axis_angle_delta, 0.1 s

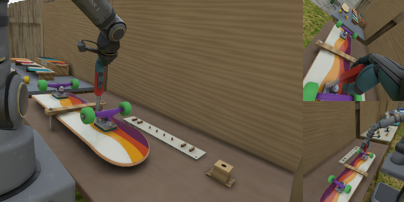R 367 153 235, 0 1 -100, 43 90 1, 38, tips 12 14 104, 18 65 105, 3 64 105. Base. Camera 33 -398 377, 72 64 -28, 68 -72 14

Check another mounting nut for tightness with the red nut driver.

position: 0.0 0.0 0.0; rotation: -0.42 0.14 -0.90 0.1; gripper: 3.9; thumb: 0.0 0.0 0.0; index: 0.0 0.0 0.0; middle: 0.0 0.0 0.0
base: 0.0 0.0 0.0
